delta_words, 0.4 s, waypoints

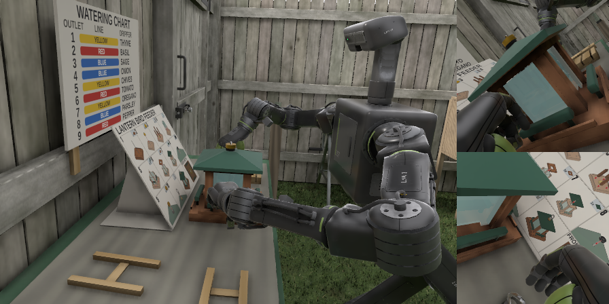R 22 368 1174, -1 100 0, -91 0 -43, 36, tips 15 21 124, 21 72 125, 4 72 125, -12 73 122, -27 74 109. L 9 392 846, -15 83 53, 23 55 -80, 25, tips 16 -19 106, 16 -74 107, 6 -43 74, -10 -40 66, -21 -39 60. Base. Camera 1271, 1 26 97, 100 -4 0

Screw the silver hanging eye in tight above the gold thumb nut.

R right 1 down 56 tipnear 1 ccw 1 open 1t500500500i500500500m500499500r500500500l500501500 L right 0 open 1t500500500i500501501m500500500r500501500l500500500 B500500500
